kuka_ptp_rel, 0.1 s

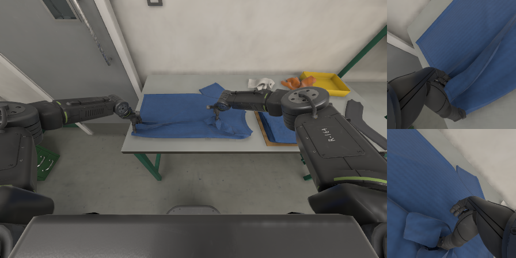R joints 83 20 -121 63 71 -40 62, 641 -137 169, -15 0 -99, 99 0 -15, 60, tips 13 3 105, 18 76 105, 3 76 105, -11 76 102, -23 77 91. L joints 85 47 -119 75 86 -45 34, 555 314 170, -38 0 -93, -93 0 38, 64, tips 12 -3 105, 18 -80 105, 3 -78 105, -11 -76 102, -23 -77 91. Torso joints 737. Base. Head 0 54. Camera 126 0 759, 58 0 -82, 0 -100 0

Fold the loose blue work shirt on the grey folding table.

R: PTP_REL {A1 0.05, A2 0.86, A3 -0.37, A4 2.23, A5 -5.91, A6 0.49, A7 5.37}
R: GRIP(60.2)
L: PTP_REL {A1 0.40, A2 1.69, A3 -0.43, A4 3.31, A5 -6.41, A6 2.22, A7 5.56}
L: GRIP(68.1)
L: SET_index({index_x -0.1, index_y 1.1, index_z 0.3})
L: SET_middle({middle_x 0.0, middle_y 1.2, middle_z -0.8})
